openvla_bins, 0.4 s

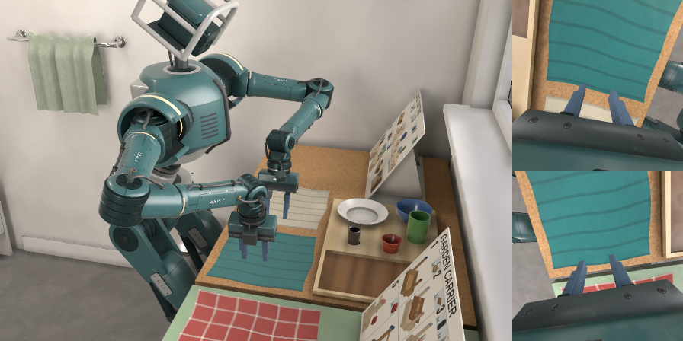R -3 208 1326, 5 78 62, 98 8 -18, 42. L 56 122 1515, -5 97 25, -97 -11 20, 42. Base. Camera 1616, 0 -90 -45

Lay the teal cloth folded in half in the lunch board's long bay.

126 131 129 129 134 132 97 124 128 130 129 131 130 98 128 128 128
